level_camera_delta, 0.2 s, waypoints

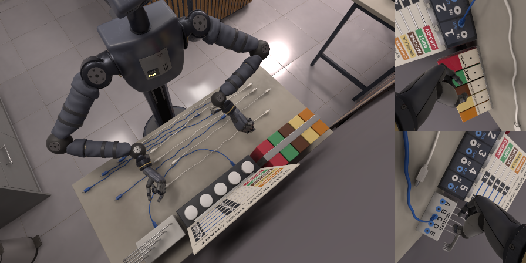R -205 946 75, -14 26 -96, 99 4 -13, 13, tips 16 27 125, 15 66 125, 6 43 74, -10 40 66, -21 39 60. L 259 946 422, 89 45 7, -6 -4 100, 12, tips 15 -28 124, 16 -67 125, 6 -43 74, -10 -40 66, -21 -39 59. Base. Camera 1937, -2 92 38, 100 2 0

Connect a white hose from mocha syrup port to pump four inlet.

R508504518501519501499t500500500i501499500m500500500r500500500l501500499 L528504534500484502501t500500500i500499500m500500500r500499499l500500500 B500500500
